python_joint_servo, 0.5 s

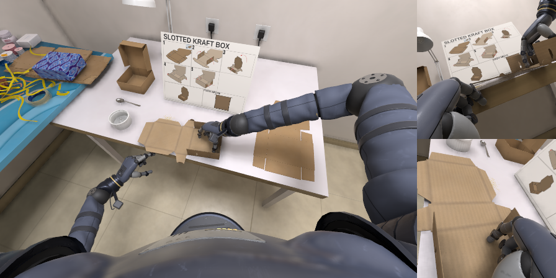R joints 80 31 -121 101 35 -24 76, 478 -26 730, -14 20 -97, 81 59 0, 56, tips 16 -3 124, 15 93 125, 7 44 65, -10 42 58, -21 41 53. L joints -14 22 4 79 126 -53 -98, 428 226 668, 42 -65 -63, -63 29 -72, 48, tips 15 -3 124, 15 -90 125, 6 -43 74, -10 -40 66, -21 -39 60. Torso joints 648. Base. Head -5 58. Camera 116 -5 1345, 53 -4 -85, -8 -100 0
right.servo_j([1.403, 0.547, -2.117, 1.759, 0.614, -0.423, 1.322])
right.gripper.move(0.056)
right.move_thumb(0.016, -0.003, 0.124)
right.move_index(0.015, 0.093, 0.125)
right.move_middle(0.007, 0.044, 0.065)
right.move_ring(-0.010, 0.042, 0.058)
right.move_little(-0.021, 0.041, 0.053)
left.servo_j([-0.246, 0.378, 0.061, 1.385, 2.201, -0.932, -1.717])
left.gripper.move(0.048)
left.move_thumb(0.015, -0.003, 0.124)
left.move_index(0.015, -0.090, 0.125)
left.move_middle(0.006, -0.043, 0.074)
left.move_ring(-0.010, -0.040, 0.066)
left.move_little(-0.021, -0.039, 0.060)
torso.move(0.648)
base.move(0.000, 0.000, 0.000)
head.move(-0.080, 1.018)

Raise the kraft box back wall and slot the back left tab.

right.servo_j([1.379, 0.545, -2.116, 1.741, 0.600, -0.416, 1.324])
right.gripper.move(0.042)
right.move_thumb(0.015, 0.007, 0.125)
right.move_index(0.015, 0.086, 0.126)
right.move_middle(0.007, 0.044, 0.067)
right.move_ring(-0.010, 0.041, 0.060)
right.move_little(-0.021, 0.041, 0.054)
left.servo_j([-0.294, 0.473, 0.024, 1.553, 2.215, -0.853, -1.549])
left.move_thumb(0.015, -0.004, 0.124)
left.move_index(0.015, -0.090, 0.126)
left.move_middle(0.007, -0.044, 0.074)
left.move_ring(-0.011, -0.041, 0.066)
left.move_little(-0.021, -0.039, 0.061)
